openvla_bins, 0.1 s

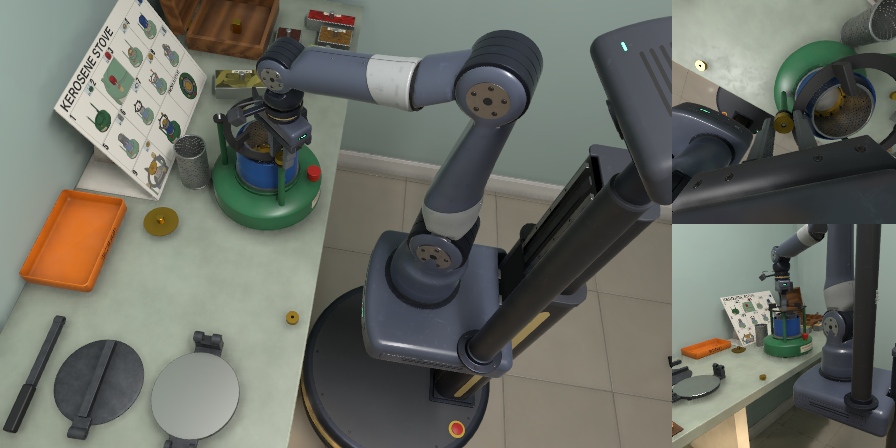R -105 -132 1030, -10 54 84, -65 -67 35, 29. Base. Camera 1035, 9 -54 -84

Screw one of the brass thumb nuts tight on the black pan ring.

128 129 128 128 129 129 50 128 128 128
